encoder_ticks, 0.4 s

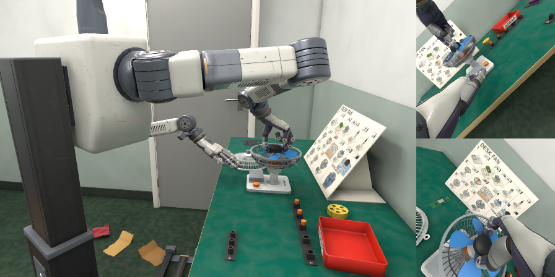R joints 97 44 -115 106 54 -82 114, 574 -258 1026, 0 -1 -100, 71 -70 0, 54, tips 15 12 125, 24 81 125, 6 81 125, -10 41 62, -21 40 56. L joints 33 20 -54 99 49 -60 -15, 474 -43 907, 3 -8 -100, -37 93 -9, 29, tips 56 -104 74, 26 -141 100, 4 -153 102, -18 -145 97, -40 -122 85. Torso joints 811. Base. Camera -334 -716 1356, 72 63 -29, 66 -76 -1
3153,2545,737,3250,2659,1110,3350,54,15,12,125,24,81,125,6,81,125,-10,41,62,-21,40,56,2418,2280,1429,3174,2600,1361,1880,29,56,-104,74,26,-141,100,4,-153,102,-18,-145,97,-40,-122,85,811,0,0,2048

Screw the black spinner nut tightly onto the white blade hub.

3212,2695,663,3284,2667,1540,2768,54,15,12,125,24,81,125,6,81,125,-10,41,65,-21,40,59,2420,2280,1430,3174,2601,1358,1881,29,56,-104,75,26,-144,96,4,-154,102,-18,-145,97,-40,-123,85,810,0,0,2048
